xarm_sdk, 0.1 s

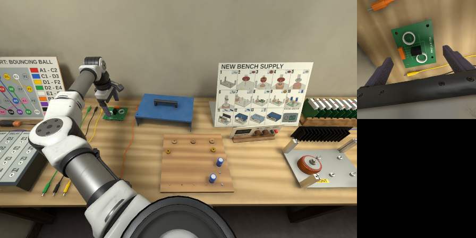R 822 332 67, 0 0 -100, -100 7 0, 104. Base. Head 0 48. Camera 248 0 609, 67 0 -74, 0 -100 0
arm.set_servo_cartesian([822.3, 331.8, 66.8, 180.0, 0.2, -94.1])
arm.set_gripper_position(803)
base.move(0.0, 0.0, 0.0)
head.move(-0.1, 48.1)

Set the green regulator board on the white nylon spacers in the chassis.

arm.set_servo_cartesian([822.3, 331.8, 39.8, 180.0, 0.2, -94.4])
